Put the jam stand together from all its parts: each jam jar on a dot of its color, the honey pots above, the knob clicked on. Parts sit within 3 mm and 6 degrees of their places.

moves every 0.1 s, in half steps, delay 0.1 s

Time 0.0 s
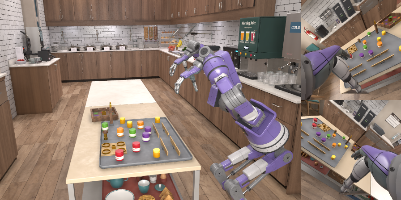C515 R548578699500600500402500478096t515488623i521606624m504606625r487607622e614573749 L547583596500600500598500522096t515512623i521394624m504394625r487393622e597582549

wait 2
R500502500 L500502500
Re501494506 Le502496494
Re503488509 Le503490492
Re504484512 L500500500e506488492
Re504484512 Le505488489
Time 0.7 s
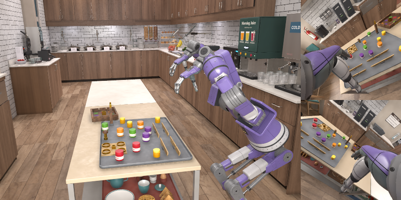C515 R548578699500600500402500478096t515488623i521606624m504606625r487607622e615571751 L547583596500600500598500522096t515512623i521394624m504394625r487393622e597580548

Re503482514 L498502499e508484488
R498502499e503480514 Le508484488
Re504478515 L500502500e508482488
Re504478515 Le508480488
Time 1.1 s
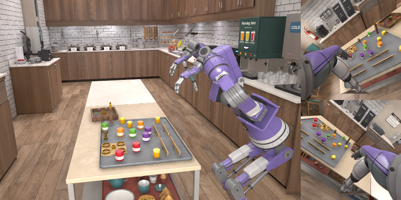C515 R548578699500600500402500478096t515488623i521606624m504606625r487607622e615566754 L547583596500600500598500522096t515512623i521394624m504394625r487393622e599577546

Re504478515 Le508480488
Re503478514 Le508480488
Re503478514 Le510480490
Re501478513 Le510480490
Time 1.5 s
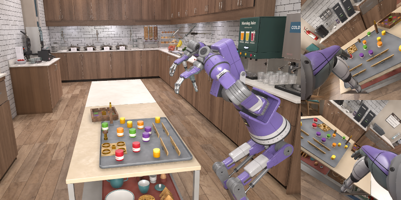C515 R548578699500600500402500478096t515488623i521606624m504606625r487607622e616562757 L547583596500600500598500522096t515512623i521394624m504394625r487393622e601572543

Re501478513 Le508480491
Re501478513 L500500500e508480491
Re501478513 Le508478491
Re501478513 Le508476491
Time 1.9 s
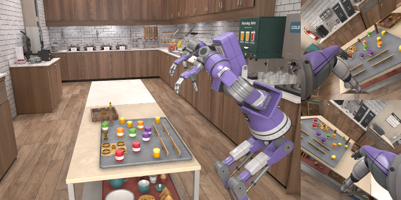C515 R548578699500600500402500478096t515488623i521606624m504606625r487607622e616557759 L546583596500600500598500522096t515512623i521394624m504394625r487393622e603568542

R500498500e500480510 L500500500e507480493
Re500484507 Le506484495
Re501488506 Le505486496
Re499492504 L500498500e504488498
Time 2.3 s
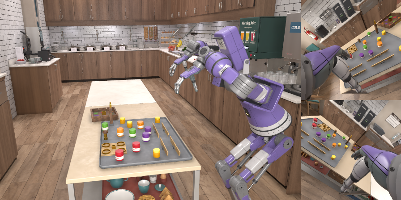C515 R548578699500600500402500478096t515488623i521606624m504606625r487607622e616553761 L546583596500600500598500522096t515512623i521394624m504394625r487393622e604564540

Le501494498
R502498501
hold
hold
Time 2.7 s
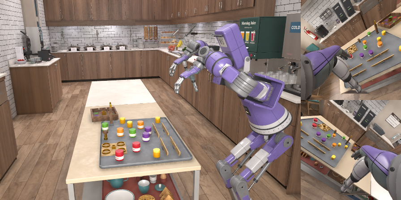C515 R548578699500600500402500478096t515488623i521606624m504606625r487607622e616553762 L546583596500600500598500522096t515512623i521394624m504394625r487393622e604564540

hold
hold
R498500503
R495500511497504501500
R493500522494506501500e505518511
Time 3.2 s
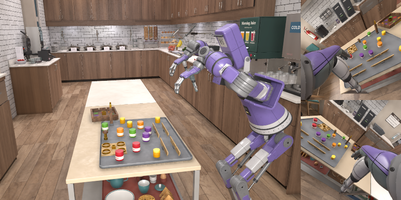C515 R548578700500600499402500479096t515488623i521606624m504606625r487607622e616554762 L546583596500600500598500522096t515512623i521394624m504394625r487393622e604563540

R490500529492508502500e507526514
R485502536489510502500e507532514
R482508541487512501500e503544517
R480512544487512501500e498554518
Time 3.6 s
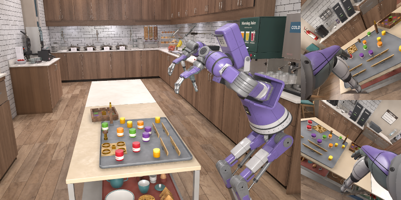C515 R544579708498600490401497487096t515488623i521606624m504606625r487607622e617561765 L546583596500600500598500522096t515512623i521394624m504394625r487393622e604563540

R476516542486510500500e490560515
R470522537487510498500e482562512
R468528526488508497500e474560506
R464532514488504497500e464562502
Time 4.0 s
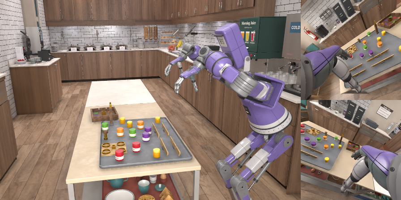C515 R539583714499598481400497493096t515488623i521606624m504606625r487607622e613574768 L546583596500600500598500522096t515512623i521394624m504394625r487393622e604563540

R460532502488500497500e454560493
R457530488492498497500e444552486 Le502500501
R455528474498496496500e434542479 Le500500500
R454518461502492497500e429530473
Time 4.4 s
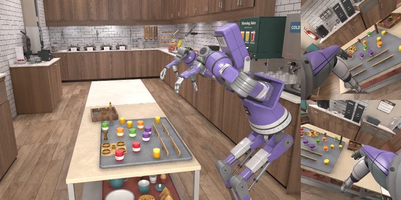C515 R530589712502597475400500492096t515488623i521606624m504606625r487607622e602585765 L546583596500600500598500522096t515512623i521394624m504394625r487393622e604563540

R456514451505490496500e428516468
R458506447508490498500e433504467
R462498445511490502500e435490461
R467492446515490503500e441486462
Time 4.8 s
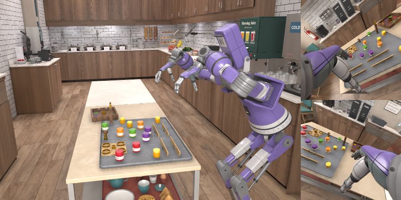C515 R521591701505598481401502485096t515488623i521606624m504606625r487607622e587587757 L546583596500600500598500522096t515512623i521394624m504394625r487393622e604564540

R472488449517492504500e452476465
R475486454518494505500e458474466
R481480460515494506500e464470468
R485484468514496505500e470476473
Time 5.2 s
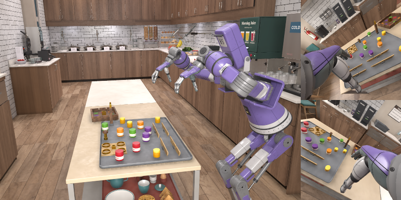C515 R516588692503600493402501480096t515488623i521606624m504606625r487607622e578581750 L546583596500600500598500522096t515512623i521394624m504394625r487393622e604563540

R490486476511496505500e477480477
R491488484509498504500e487482484 Le501500498
R496494492506500502500e492486490
R498498496
